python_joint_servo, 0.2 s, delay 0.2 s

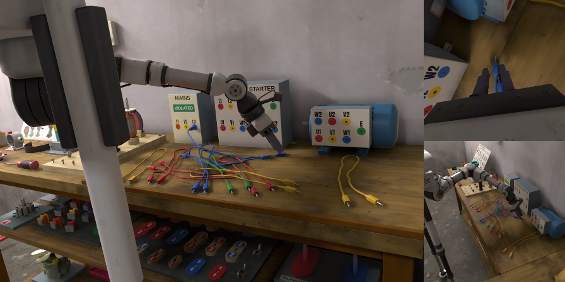R joints -20 95 105 101 96 46 163, 728 -346 31, 20 -46 -87, -93 -38 -1, 24. Torso joints 572. Base. Camera -287 -426 343, 93 26 -26, 24 -97 -11
arm.servo_j([-0.355, 1.666, 1.825, 1.768, 1.683, 0.799, 2.853])
arm.gripper.move(0.024)
torso.move(0.572)
base.move(0.000, 0.000, 0.000)

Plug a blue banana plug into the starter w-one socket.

arm.servo_j([-0.348, 1.645, 1.849, 1.760, 1.712, 0.779, 2.845])
